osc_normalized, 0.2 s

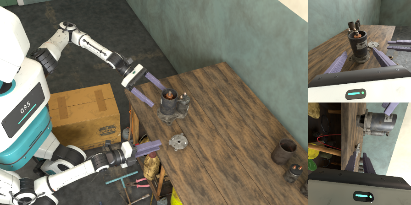R 572 218 50, 66 74 -16, 14 9 99, 26. L 493 421 128, 91 -16 -39, -18 -98 0, 103. Camera 771 -490 1141, -20 64 -74, 93 36 5

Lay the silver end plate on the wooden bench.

[-0.095, -0.115, 0.093, 0.000, 0.000, 0.000, 0.60, -0.174, 0.030, 0.075, 0.000, 0.000, 0.000, -0.62]
